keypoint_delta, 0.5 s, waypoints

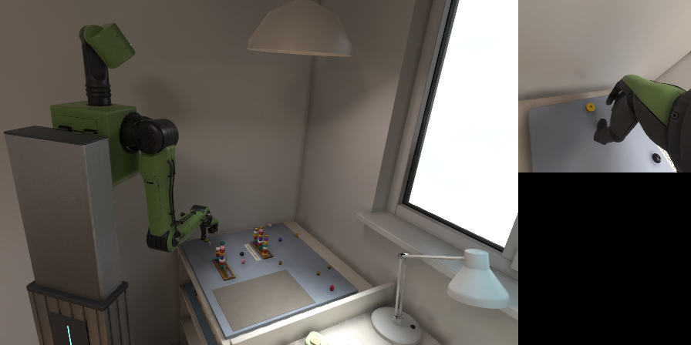R -192 800 1301, -3 99 11, 34 -9 94, 21, tips 17 22 107, 17 71 108, 6 44 74, -10 40 65. Base. Camera 1624, 2 33 94, 100 -7 0

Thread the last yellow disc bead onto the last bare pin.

R496525531474497490483502496t500499500i500501500m500500500r500500500
